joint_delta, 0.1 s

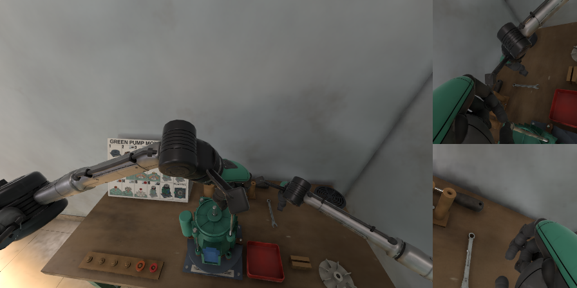R joints 40 44 -60 101 19 -75 74, 509 -199 144, 0 0 -100, 94 -34 0, 12, tips 17 28 106, 17 66 108, 6 43 74, -10 40 66, -21 39 60. L joints 62 39 -59 135 57 -85 39, 333 -3 365, -1 0 -100, -70 71 0, 0, tips 17 -35 106, 19 -55 108, 6 -45 63, -10 -43 56, -22 -42 51. Torso joints 376. Base. Camera 98 10 692, 82 9 -57, 11 -99 0

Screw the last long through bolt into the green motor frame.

R500500500500500500500501t499500500i500500500m500500500l500500500 L493502497493499508494500t500494497i501505497m500500500r500500500l501501501 B500500500
